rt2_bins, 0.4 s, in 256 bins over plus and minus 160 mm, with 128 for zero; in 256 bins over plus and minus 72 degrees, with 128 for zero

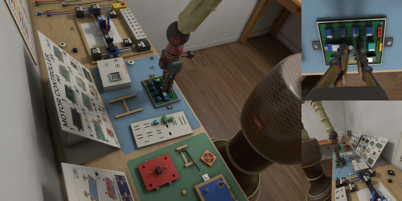R 490 -288 40, 1 0 -100, 12 -99 0, 17. Base. Camera 788 252 755, -24 -54 -81, -96 28 10

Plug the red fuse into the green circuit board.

0 128 128 131 128 128 128 221 128 128 128
